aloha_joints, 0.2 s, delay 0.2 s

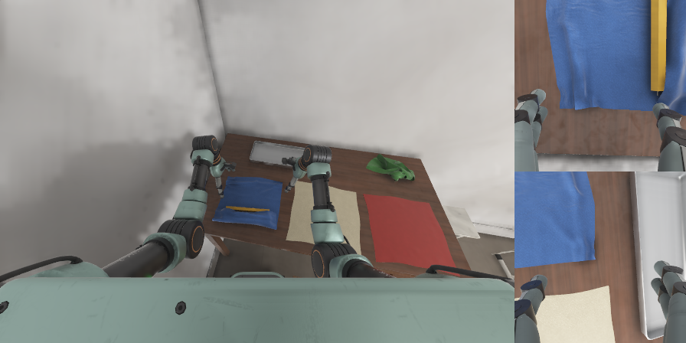R joints 15 -7 92 5 -89 13, 565 -149 902, 30 21 -93, 94 -22 25, 126, tips 0 -75 145, 12 73 146, -12 72 147. L joints 26 -7 73 5 -102 -7, 546 144 876, -5 -19 -98, -98 19 1, 126, tips 0 75 146, 12 -74 147, -12 -74 147. Torso joints 807. Base. Head 0 55. Camera 127 0 1558, 57 0 -82, 0 -100 0
[0.460, -0.116, 1.274, 0.087, -1.772, -0.119, 1.00, 0.000, 0.075, 0.146, 0.012, -0.074, 0.147, -0.012, -0.074, 0.147, 0.267, -0.117, 1.601, 0.095, -1.559, 0.225, 1.00, 0.000, -0.075, 0.145, 0.012, 0.073, 0.146, -0.012, 0.072, 0.147, 0.807, 0.000, 0.000, 0.000, 0.001, 0.959]

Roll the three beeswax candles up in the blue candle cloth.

[0.453, -0.124, 1.249, 0.054, -1.743, -0.122, 1.00, 0.000, 0.075, 0.145, 0.012, -0.074, 0.147, -0.012, -0.074, 0.147, 0.246, -0.135, 1.569, 0.136, -1.583, 0.235, 1.00, 0.000, -0.075, 0.145, 0.012, 0.073, 0.147, -0.012, 0.074, 0.146, 0.807, 0.000, 0.000, 0.000, 0.002, 0.959]
